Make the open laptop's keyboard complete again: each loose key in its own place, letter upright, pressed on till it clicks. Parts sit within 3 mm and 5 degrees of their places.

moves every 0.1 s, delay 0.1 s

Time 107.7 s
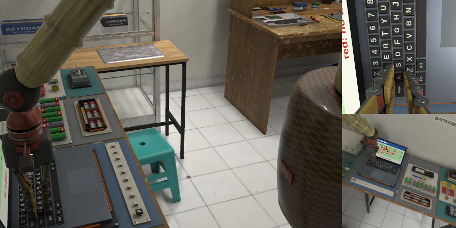C528 R427644416499600500595501533015e505504426

hold
R501498501499500500510
hold
R501498501500500500500
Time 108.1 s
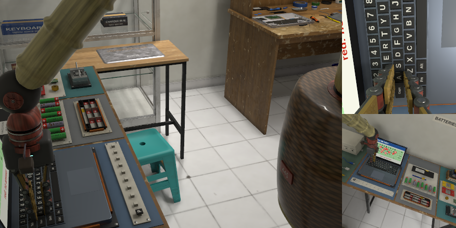C528 R427644416499600500595501532015e505504426

R501498501
hold
R502499501500500500493
hold
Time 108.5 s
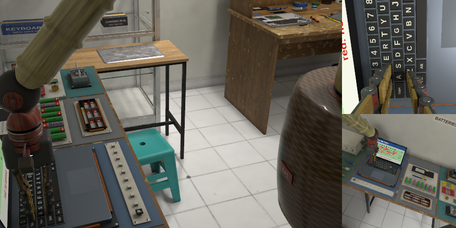C528 R427644416499600500595500532025e505504426

hold
hold
hold
R500498500
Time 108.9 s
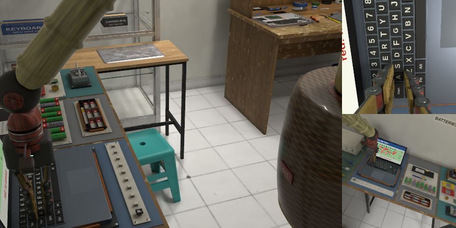C528 R427644416500600500595500532016e505504426

hold
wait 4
R502498501
hold
hold
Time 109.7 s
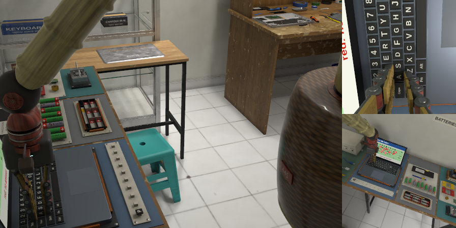C528 R427644416500600500595500532016e505504426

hold
hold
R501496501
R501495501500500500484
hold
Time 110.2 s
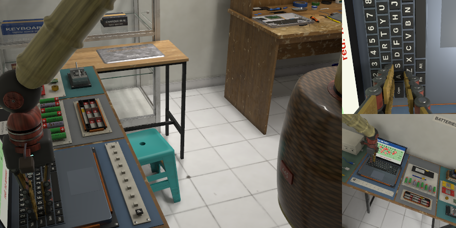C528 R427643416500600500595500532016e505503426

hold
hold
hold
hold
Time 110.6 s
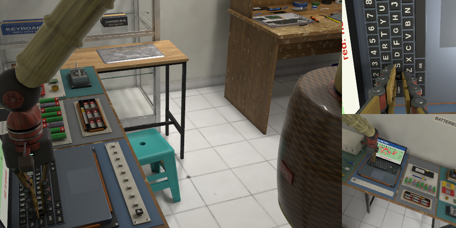C528 R427643416500600500595500532002e505503426

hold
hold
hold
hold
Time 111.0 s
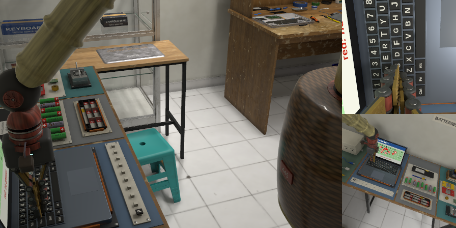C528 R427643416500600500595500532000e505503426

hold
R501499501
R501501501
R502504501
R503506501
R503506501
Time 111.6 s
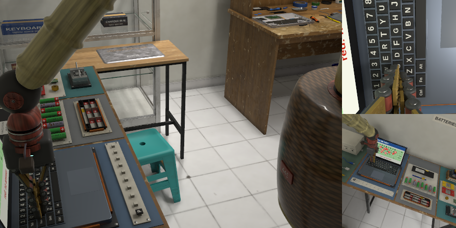C528 R427645416500600500595500532000e505504426

R504507501
R504508501
hold
hold
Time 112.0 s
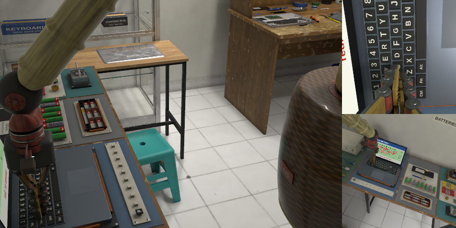C528 R427645416499600500595501532000e505505426

R503500501500500499514
R502493501
R506488501
R513484501501499500500
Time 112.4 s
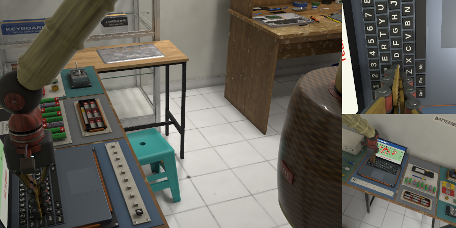C528 R427644416500600500595500532000e506503426

R529485502500492500500
R542487504500483500500
R554491505500469500500
R560494505500457500500
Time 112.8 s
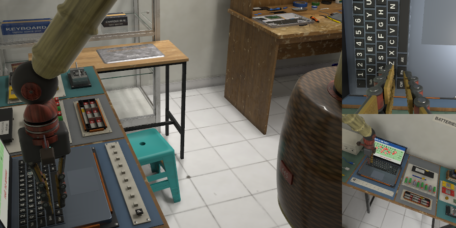C528 R441639417499600500588501548020e513489426

R562498505500449499500
R560500505501445499500
R555503504501445499500
R548505504500449499500
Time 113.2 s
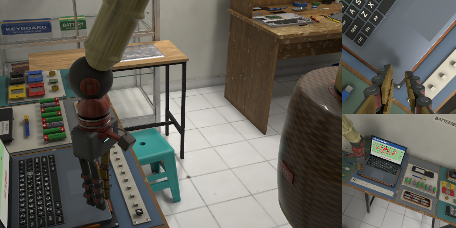C528 R466639419499600500530500595020e522479427

R537507503500458499500
R526509503500468499500
R514508502500479499500
R506505501500489499500
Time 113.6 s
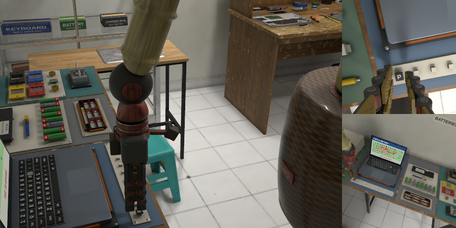C528 R481643420499600500474500597020e524479427

R502501501500496500500
hold
R501498501500500500500
hold
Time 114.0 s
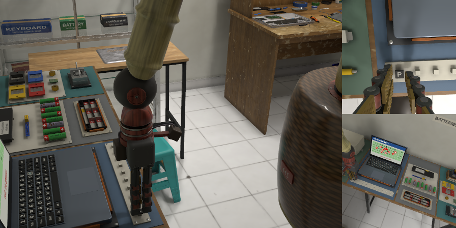C528 R481644420499600500468500595020e524479426

R501499501
R501502501
R500506501
R500506501
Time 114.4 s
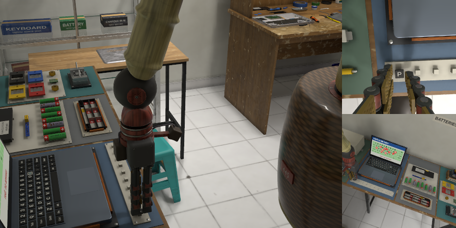C528 R481645420500600500468500595020e523480426

R500505501
hold
hold
R501498501500500500489
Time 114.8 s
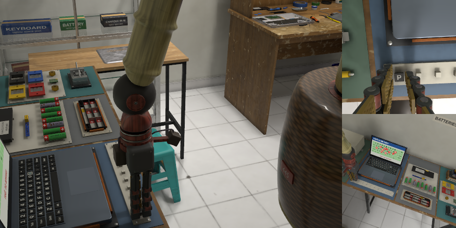C528 R481647420500600500468500595020e523482426

hold
hold
hold
hold
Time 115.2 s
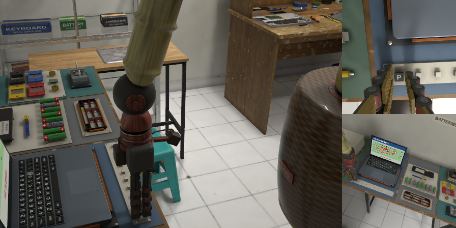C528 R481647420500600500468500595015e522482426

hold
hold
R501498501500500501493
hold
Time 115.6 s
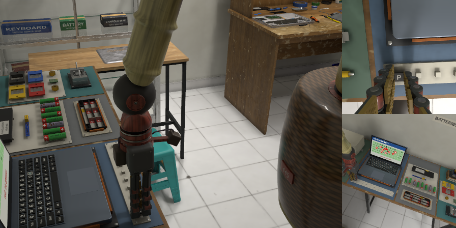C528 R481647420500600500468500595015e523481426

R501499501500500500500
R501499501
hold
hold
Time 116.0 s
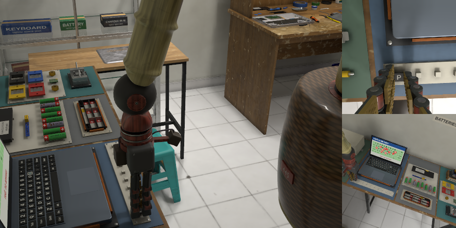C528 R481647420500600500468500595014e523482426

R494493504
R484487509
R465484517
R448486526
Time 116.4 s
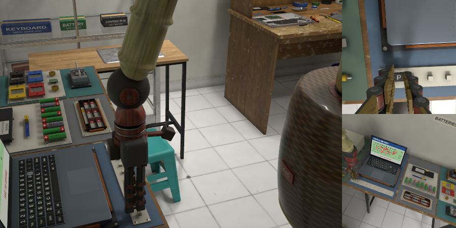C528 R473643423499600500468500595014e522481429

R431488533
R423491537
R421494539
R423496538
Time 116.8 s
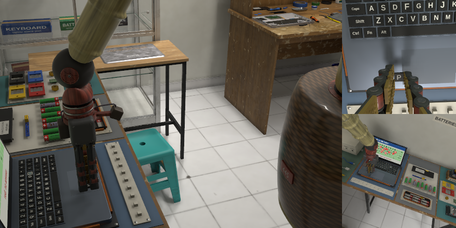C528 R441640438501600500468501595014e511492439

R430498534
R439500529
R453503523
R466504516
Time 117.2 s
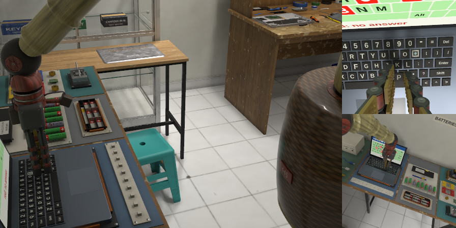C528 R415640451501600500468501595014e501511446

R481505509
R492504503
hold
hold
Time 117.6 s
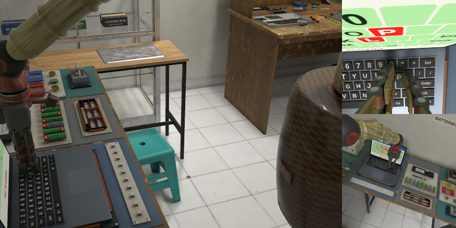C528 R409642454500600500468500595014e499518447

hold
hold
hold
hold
hold
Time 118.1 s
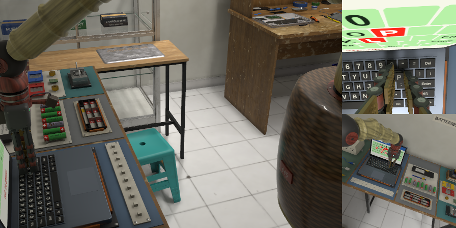C528 R409642454500600500468500595014e499518447

R502498498
hold
hold
hold
R501500499
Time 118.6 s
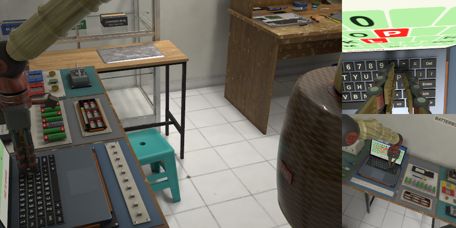C528 R409642453500600500468500595014e499518447

R501502499
R502502499
R502501499
hold
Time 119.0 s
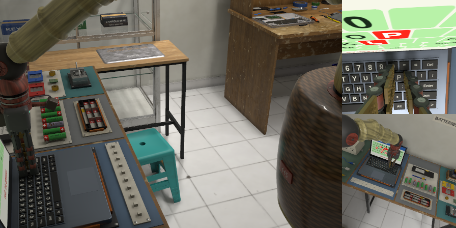C528 R409644453500600500468500595014e499519447

R502498500500500500510
hold
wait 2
R501498499500500501503
hold
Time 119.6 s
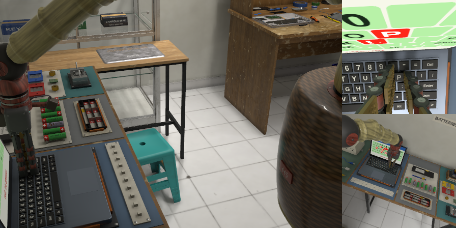C528 R409644453500600500468500595014e499519447

R502498499
hold
hold
hold
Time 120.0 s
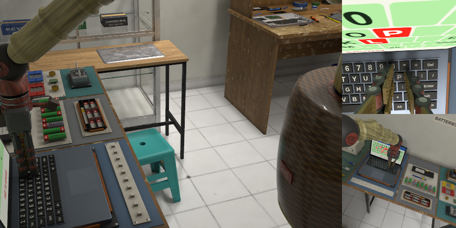C528 R409644453499600500468500595018e499519447

hold
R502496500
R502495500
hold
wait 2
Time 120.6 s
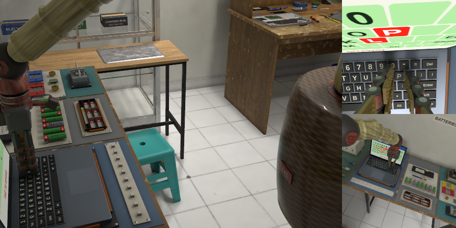C528 R409643453499600500468500595018e499518447

hold
R501498499500500500482
R501498499500502500500
R501498500500504500500
hold
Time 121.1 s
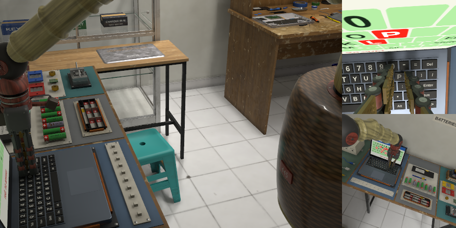C528 R409643453499600500471500596017e499519447

R502498500500501500500
R502500499
R502501499
R502502499
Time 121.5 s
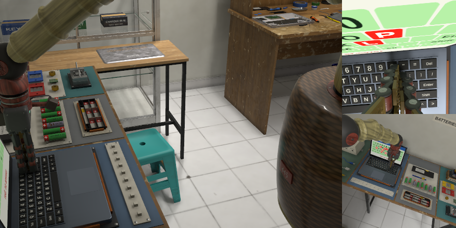C528 R409644453499600500472500596000e499519447

hold
R502500500
hold
R502499499500498500500
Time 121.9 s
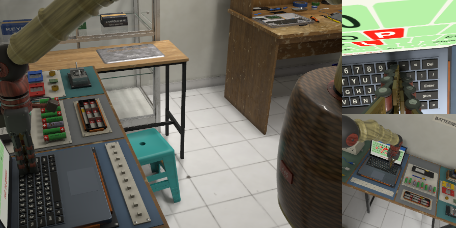C528 R409645453499600500472500596000e499520447

R502499499500495500500
R502499499500494500500
R502499500500494500500
R502499500500496500500
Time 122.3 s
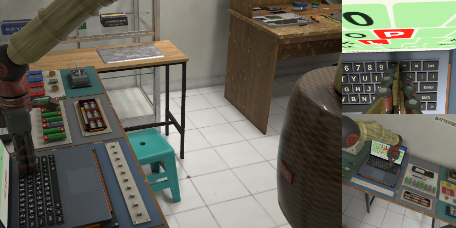C528 R409645453499600500464500593000e499520447

hold
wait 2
R502497499
R502495499
R502494500500503500500
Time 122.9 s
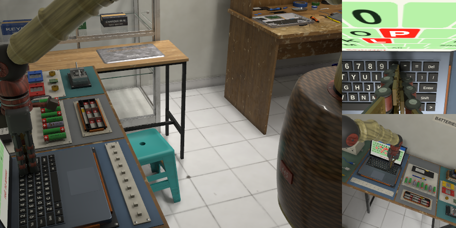C528 R409644453500600500463500593000e499519447

R501494500500505500518
R502496500500504500500
R501497499
hold
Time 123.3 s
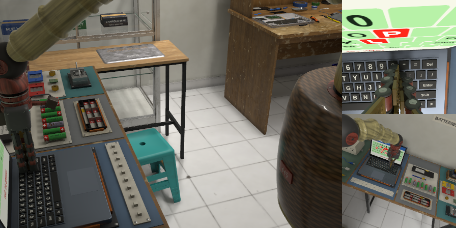C528 R409643453500600500468500595000e499519447

hold
hold
hold
hold
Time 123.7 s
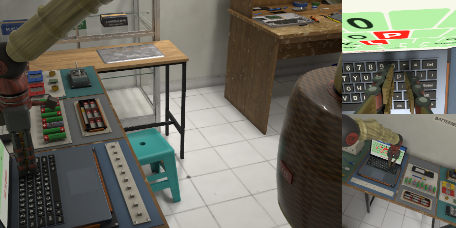C528 R409643453500600500468500595018e499519447

hold
hold
hold
hold
hold
R502498500500500500482
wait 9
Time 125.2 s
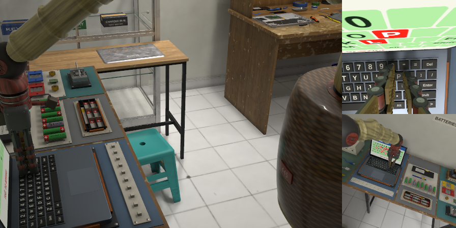C528 R409643453500600500468500595005e499519447

hold
hold
hold
hold
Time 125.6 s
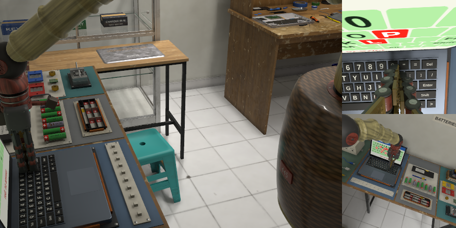C528 R409643453500600500468500595000e499519447

R502499499
R502501499
R502502499
R502504500
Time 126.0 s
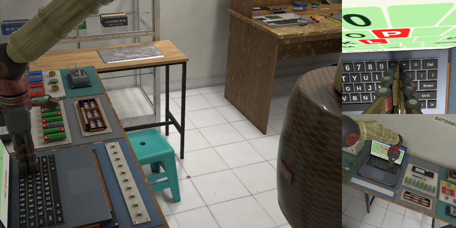C528 R409644453500600500468500595000e499520447

R503505500
R504506500
R505508499
hold
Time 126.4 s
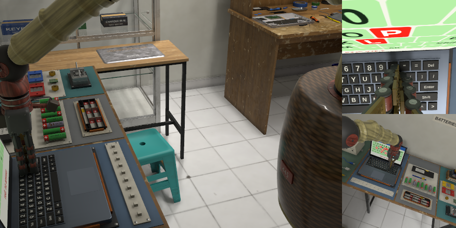C528 R409645453499600500468500595000e499520447

hold
R503501500500500500514
R502494500500500500540
R501489500500500500540
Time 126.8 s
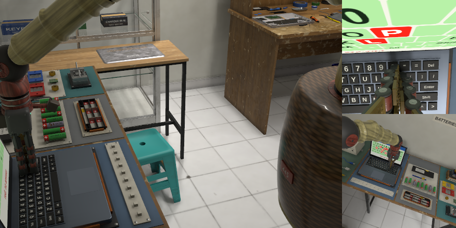C528 R409645453499600500468500595000e499520447

R502484499500500500540
R506478499500500500540
R510473497500500500540
R515469496500500500540
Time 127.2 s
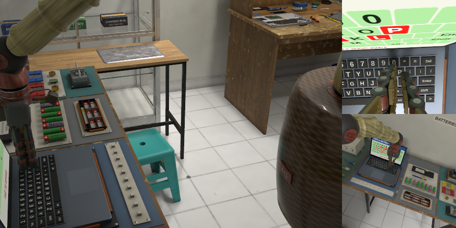C528 R410637453499600500468500595014e501512447

R521469494500500500540
R526470492501500500540
R530472491501500499540
R532476491500500499540
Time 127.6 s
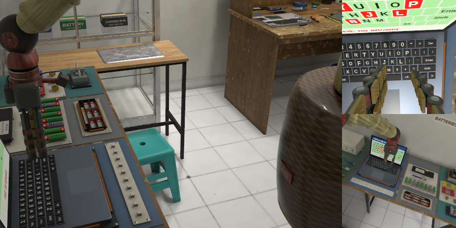C528 R421625450499600501468499595050e508495445

R531479492499500499540
R528483493500500499540
R524486493500500499540
R519490494500500499540
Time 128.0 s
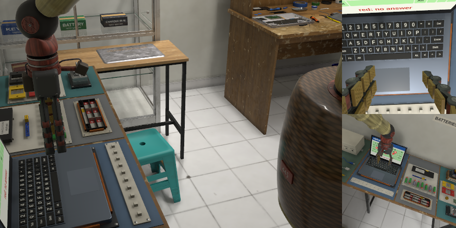C528 R432618447499600500468499595085e515482443

R514492496500500500540
R509495498500500500538
R506497499
hold
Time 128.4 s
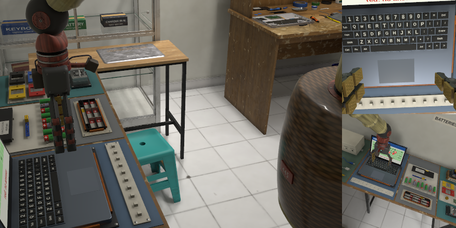C528 R436616446499600500468499595120e518479443

hold
R501498500
hold
hold
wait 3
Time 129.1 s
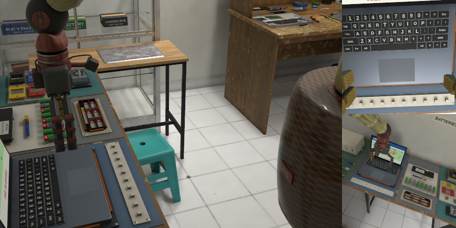C528 R436616446499600500468499595132e518479443

R501498501
hold
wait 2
Re492504499
hold
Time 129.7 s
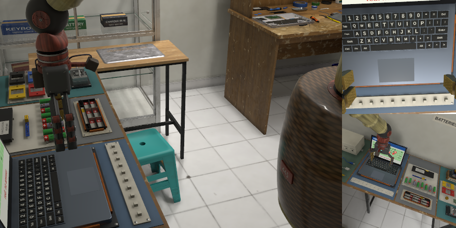C528 R436616446499600500468499595132e518479443

hold
hold
hold
hold
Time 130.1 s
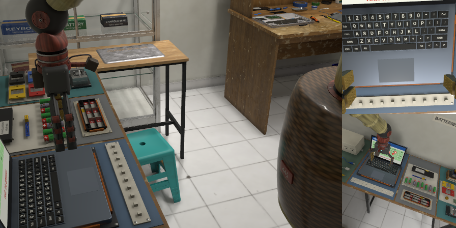C528 R436616446499600500468499595132e517478443

hold
hold
hold
hold
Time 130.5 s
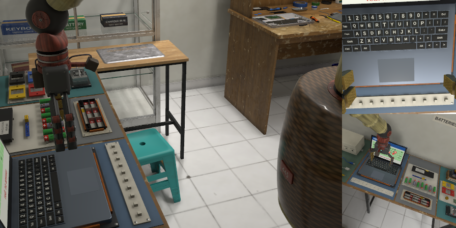C528 R436616446499600500468499595132e517478443

hold
hold
hold
hold
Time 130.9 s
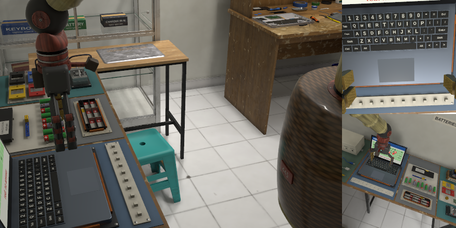C528 R436616446499600500468499595132e517478443

done
